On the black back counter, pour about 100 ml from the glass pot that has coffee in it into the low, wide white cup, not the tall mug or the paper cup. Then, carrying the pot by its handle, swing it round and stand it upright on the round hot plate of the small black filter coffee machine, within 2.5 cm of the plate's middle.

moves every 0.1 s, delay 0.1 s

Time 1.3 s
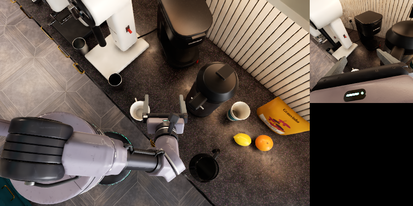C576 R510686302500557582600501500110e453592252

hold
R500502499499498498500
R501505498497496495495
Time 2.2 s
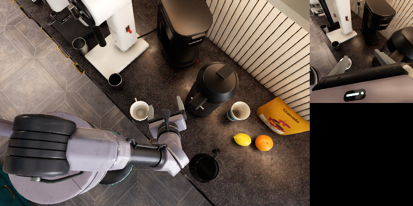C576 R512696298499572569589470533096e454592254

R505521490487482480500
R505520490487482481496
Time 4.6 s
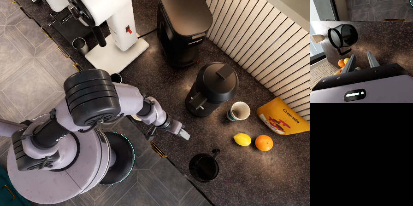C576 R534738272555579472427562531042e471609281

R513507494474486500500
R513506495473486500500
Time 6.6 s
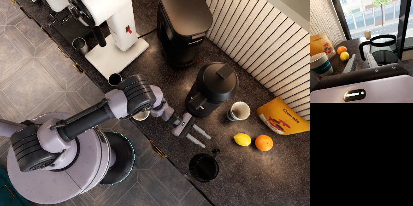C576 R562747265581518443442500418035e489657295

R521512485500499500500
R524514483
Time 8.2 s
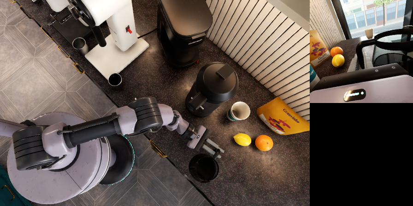C576 R578754253582517445444501417016e494668282

R497493501
R494487502
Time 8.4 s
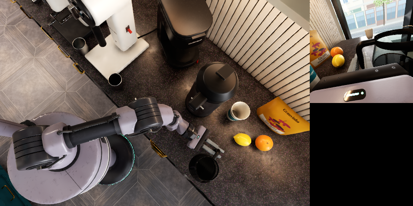C576 R578753253582517445444502417016e494666282

R491480502
R490475503
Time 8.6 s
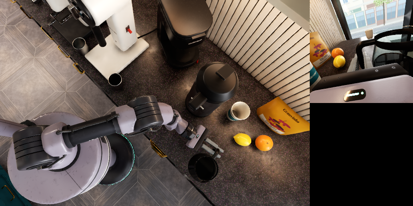C576 R576749254582518445444501417016e494662283

R492478502
R495484501
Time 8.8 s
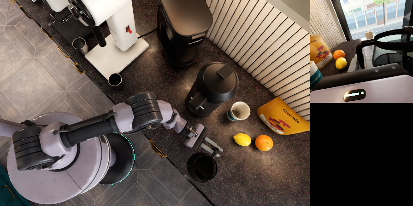C576 R574744254582518445444501417016e493657284

R497491500
hold
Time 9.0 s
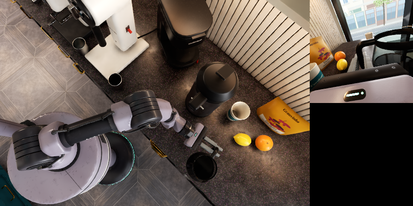C576 R573743254582517445444501417016e493655284

hold
hold
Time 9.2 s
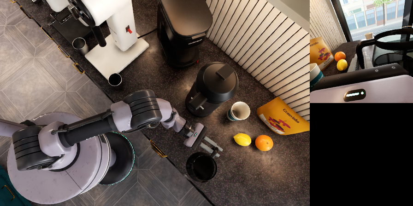C576 R573742254582517445444502417016e493655284

R494497506498499502500
R487495513498498502500
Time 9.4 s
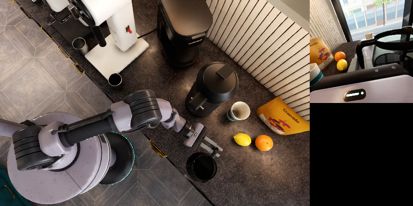C576 R572742255582518445444501417016e492654284

R479492521498496501500
R473490527498494501500
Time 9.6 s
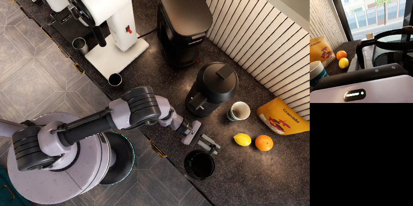C576 R568741260583518448447501415016e491652288

R469488533498493501500
R465487537498493500500
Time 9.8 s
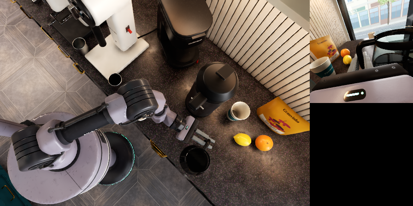C576 R561738267586518452451501413016e488648293

R464486539498492500500
R464485540498492500500
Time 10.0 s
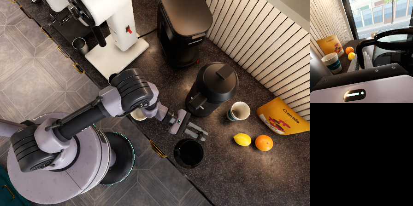C576 R553736276589518457457501410016e483644299

R465484540501492499500
R467483540504492498500
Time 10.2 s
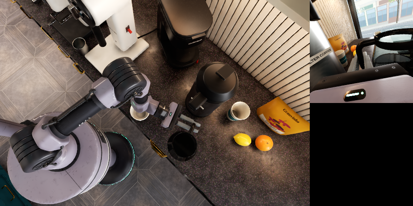C576 R545732284591518463462503408016e478641306

R470481542507493496500
R472479543510493495500
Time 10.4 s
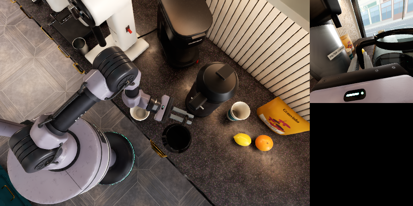C576 R539728294594517469467510406016e471637311

R475478542513493495500
R478478541514493495500
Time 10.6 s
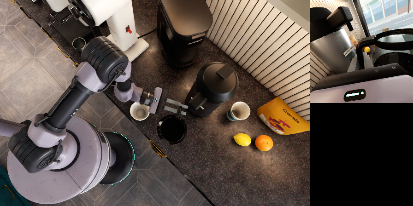C576 R533724303596517476473523407016e465633316

R480478539514494494500
R481479538514494494500
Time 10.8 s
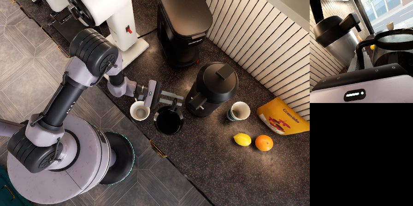C576 R529719312597515482478536409016e459630319

R481482536515494495500
R479485535515495496500
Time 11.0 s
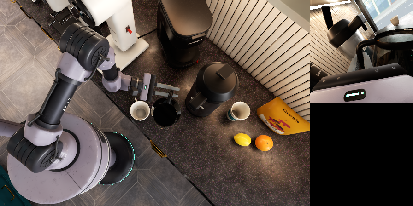C576 R525715320598513488483548414016e453627321

R477488533515495496500
R474491532515496496500
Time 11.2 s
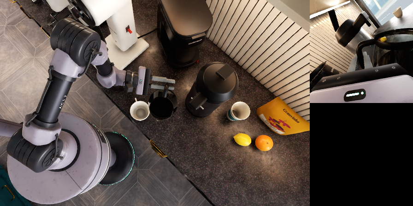C576 R520713327599511493488560421016e448626324

R470495530515497496500
R467500528516497496500
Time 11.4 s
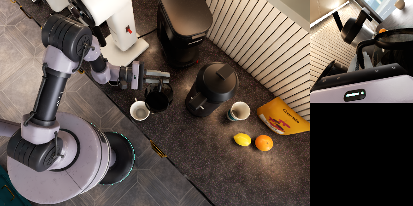C576 R514712334600509496491570429016e441627327

R467504523514497496500
R469507517511498497500
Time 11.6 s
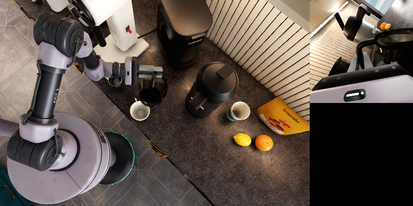C576 R506713339600506499495578438016e435629331

R476506513509499498500
R484504508506499499500
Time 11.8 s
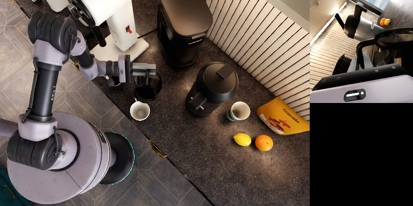C576 R501715342600505501497583444016e430632334

R492502504
hold
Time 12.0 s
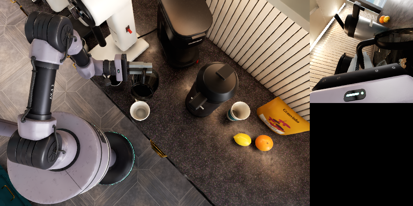C576 R499715344600504501497584446016e429633334

hold
hold
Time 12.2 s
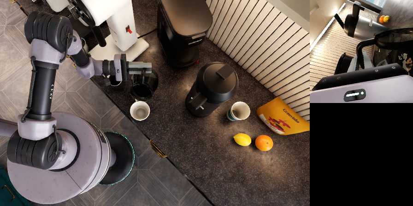C576 R499715344600504502497584446016e429633334

hold
R499499499500500499500
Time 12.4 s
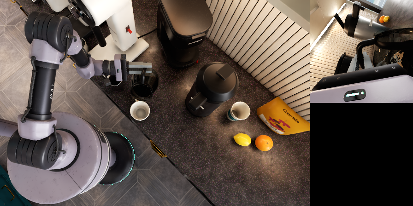C576 R499715344600504502497584446016e429633334

hold
hold
